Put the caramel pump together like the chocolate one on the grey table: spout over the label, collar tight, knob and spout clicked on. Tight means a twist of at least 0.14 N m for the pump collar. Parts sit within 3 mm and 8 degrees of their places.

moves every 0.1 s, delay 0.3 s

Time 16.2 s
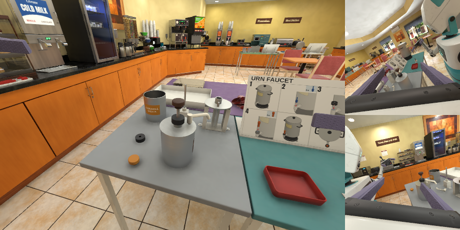C531 R553525285409507542541538583128e613590230 L428509309598510515511531405128e369567260 E513530

hold
E489507
E464523
E432544
E408560
E402564
E417554
E448534
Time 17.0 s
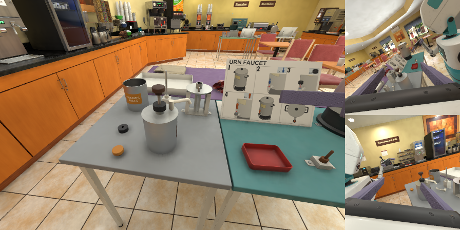C537 R542522295403507525525538589128e610587251 L415507295594510532528531409128e365564237 E503537

hold
hold
hold
hold
hold
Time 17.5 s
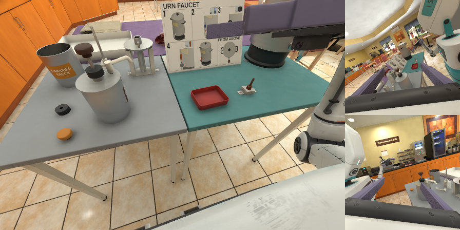C550 R517517308401507490494538592128e596583291 L397502265578510562557531424128e370559194 E483550

hold
R500499500 L500499500
R500495500e500495500 L500495500e500495500
R500487500e500487500 L500487500e500487500
R500480500e500480501 L500480500e500480500
R500475500e501476503 L500475500e499475500
R500476500e501477502 L500476500e499476500
R500478500e501479501 L500478500e500479500
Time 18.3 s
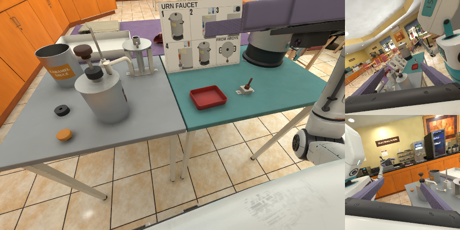C551 R516517308401507490493538592128e595582291 L396501265577510563558531424128e370559193 E483550

R500481500e500481499 L500481500e500481500
R500481500e500481499 L500481500e500481500
R500484500e499484498 L500484500e501484500
R500491500e498490496 L500491500e502491501
hold
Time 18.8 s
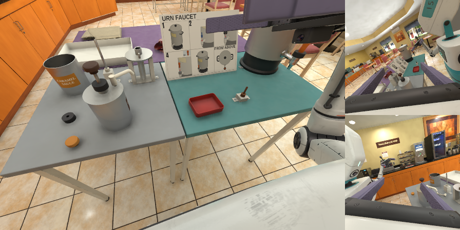C551 R516515308401507490493538592128e596581292 L396500265577510563558531424128e369558193 E483550

hold
hold
hold
hold
B500500503
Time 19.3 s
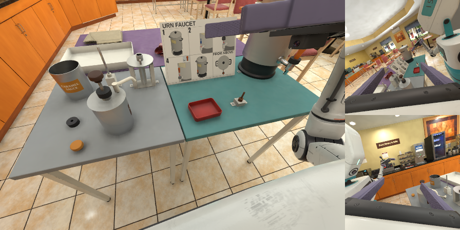C551 R516517308401507490493538592128e595583291 L396502265577510563558531424128e370560193 E483550

B500500513
B500500525
L499500499 B499500537
B499500547
B499500557
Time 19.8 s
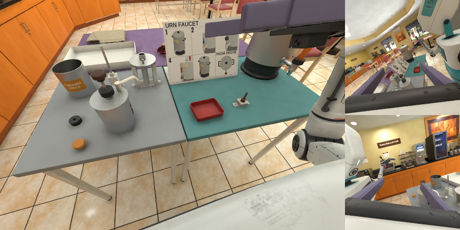C551 R516517308401507490493538592128e596583290 L396502265577510563558531424128e370559195 E483550

R499500500 B499500564
L500500499 B499500570
L500500499 B499500573
B499500574
B499500573
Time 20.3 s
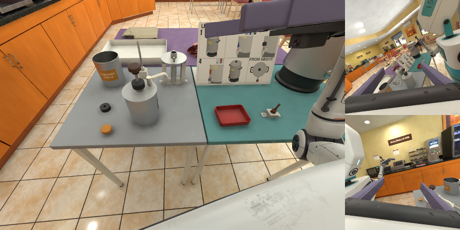C551 R516517308401507490493538592128e597583289 L396502265577510563558531424128e369559197 E483550

B499500571
R500500500500500500500 B499500566
B499500559
B499500551
B499500541
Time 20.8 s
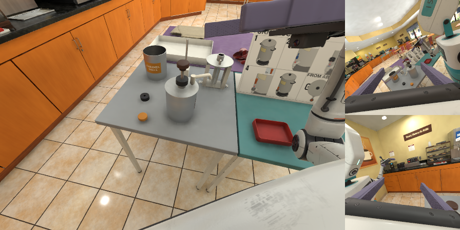C551 R516517308401507490493538592128e597583289 L396502265577510563558531424128e370560197 E483550

B499500529
R501499500 L501500501 B500500517
R502500500 L501500502 B502500505
B508500495
B519499487
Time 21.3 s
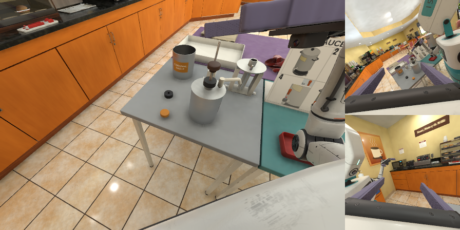C551 R516517308401507489493538592128e596583291 L396502265577510563558531424128e370560194 E483550

B532499480
B543499473
B551499468
R500500501 B557498464
B561498461
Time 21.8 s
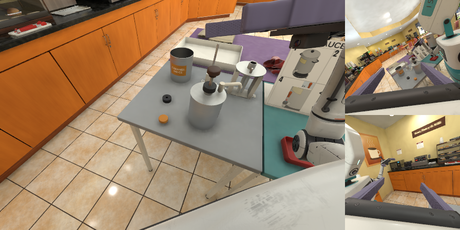C550 R516517308401507490493538592128e595583290 L396502265577510563558531424128e371560190 E483550

L501500502 B562498460
B561498460
B558498462
B553498466
L500499499 B545498471
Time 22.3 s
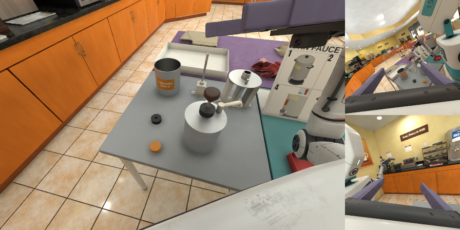C551 R516517308401507490493538592128e595582289 L396502265577510563558531424128e371559188 E483550

L500499498 B536499477
B525500484
B513500491
hold
hold
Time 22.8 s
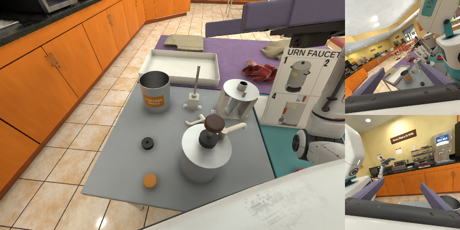C551 R516517308401507490493538592128e595582290 L396502265577510562557531424128e370559191 E483550

hold
L499501500
hold
hold
R505505505498504496460
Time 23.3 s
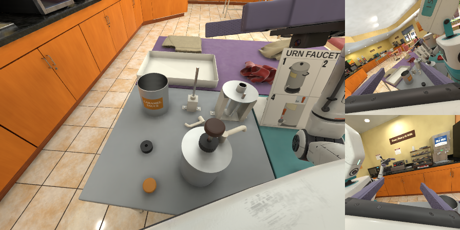C551 R516517308401507490493538592128e595582291 L396502265577510563558531424128e370559193 E483550

R510511511496507491460
R513514513495509489460
R514516515495510488500
R515517515495511487500
R515516515495511486460
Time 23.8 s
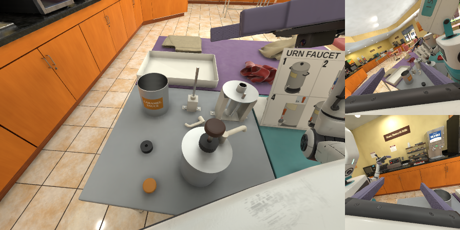C551 R519520311401515496503542591128e599580290 L396502265577510563558531424128e370560193 E483550

R516516514495511486469
R516516515494511487500
R516516514494510487500
R516516514495510487500
R516516514495511487500
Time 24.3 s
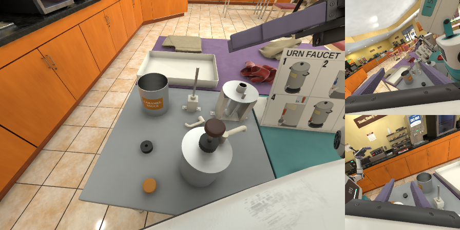C551 R528529320409540513532546582058e611571286 L396502265577510563558531424128e370560193 E483550

R517516514495511487500
R517516514495511487500
R517516514495511487500e511475495
R517515513495510487500e510473495
R518515512494510487500e507472498
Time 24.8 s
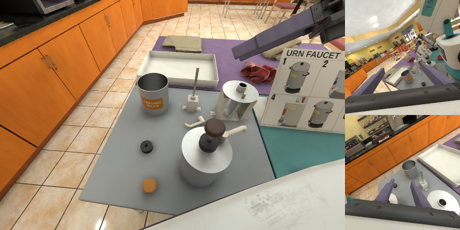C551 R537539327426563524559543568058e620558283 L396502265577510563558531424128e370560193 E483550

R518515513494511487500e504478501
R518515513495511487500e496488510
R518514513495511487500
R518514512495511487500e490499517
R518514512495511487500e491494514
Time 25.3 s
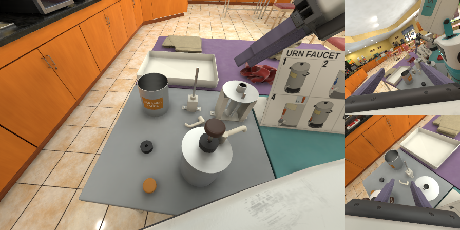C551 R547547335450582529581532549058e624544281 L396502265577510563558531424128e370560193 E483550

R519514511495511487500e491494513
R518514511495510487500e492494512
R518516512495510487500e491495512
R515522512496509489500e494495507
R511530512497507491500e500496500
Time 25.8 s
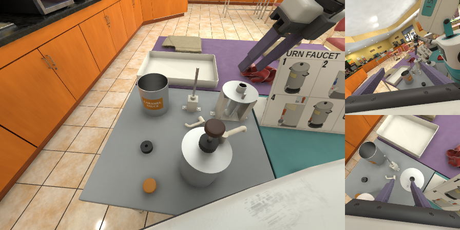C551 R557555341478594527595514528058e619542290 L396502265577510563558531424128e370560193 E483550

R506529509e503498496
R501522506500501499500e504500495
R500512503
R500504501
hold
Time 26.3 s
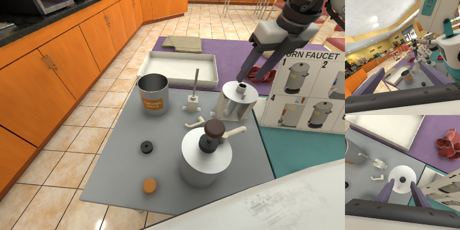C551 R563569347497597523599500516058e617540292 L396502265577510563558531424128e370560193 E483550

hold
R500510502
R500521504
R499524505
R499521504
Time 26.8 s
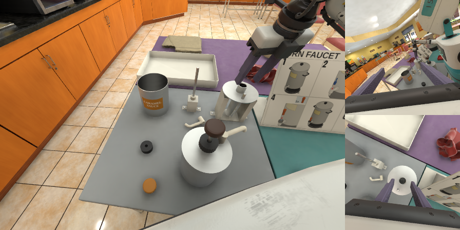C551 R563572348496597523599500516058e618540291 L396502265577510563558531424128e370560193 E483550

R499512502
R500503501
hold
R500500500500500500460
R500500500500500500460
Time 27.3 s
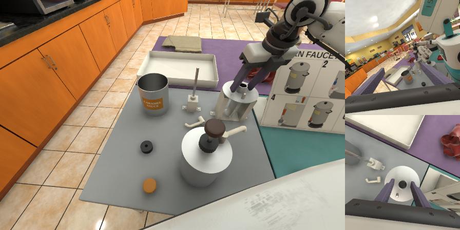C551 R563581350496597523599500516058e620542289 L396502265577510563558531424128e370560193 E483550

R500500500500500500460
hold
R500500500500500500460
R500500500500500500469
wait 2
R500488500
R500475500
R500460500
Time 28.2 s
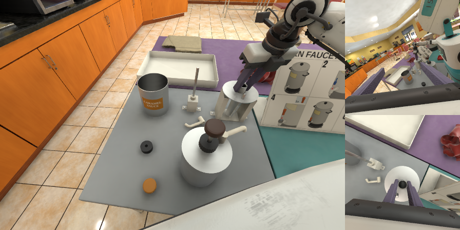C551 R563581350496597523599500516031e620542289 L396502265577510563558531424128e370560193 E483550

R499450499500500500500e489482515
R494447499e488473515 Le500501500
R486451498501499500500e485470515
R472461497501498500500e481473517
R459472495501496500500e478472517
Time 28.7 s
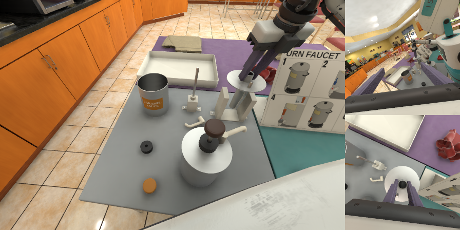C551 R563566349496597522599500516031e616538294 L396502265577510563558531424128e370560193 E483550

R452481494500496500500e477472515
R450486493500496501500e475471513
R449488494500496501500e474470510
R448489497501495501500e471468508
R448490501501495500500e467468507
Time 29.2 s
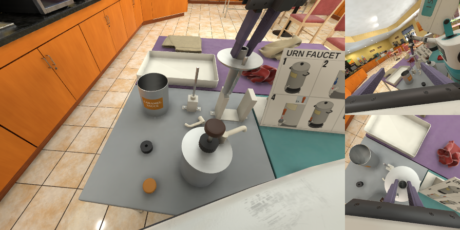C551 R546547347496597522598499521031e605522303 L396502265577510563558531424128e370560193 E483550

R449491505501496500500e463476509
R449493510500496501500e458486512
R449496515500496501500e455491511
R451498518501496500500
R452498520501495500500
